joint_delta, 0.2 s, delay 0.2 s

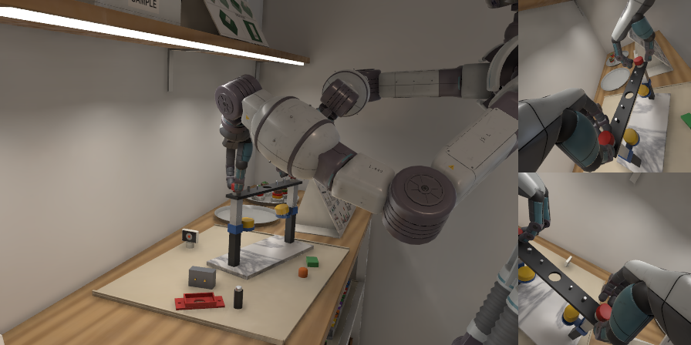R joints 98 23 -95 114 48 -94 101, 618 77 1058, -1 0 -100, 99 -17 -1, 39, tips 21 29 153, 34 87 155, 9 88 154. L joints 53 44 -21 93 78 -87 -39, 708 322 1059, 0 0 -100, -46 89 0, 20, tips 22 -37 152, 34 -78 154, 8 -76 153. Torso joints 544. Base. Camera 304 1468 1327, 28 -94 -19, -95 -30 5

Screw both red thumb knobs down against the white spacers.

R500500500500500500500501t500500501i500501500m500500500 L525489484459541458394485t502475492i498515496m500509496 B500500500
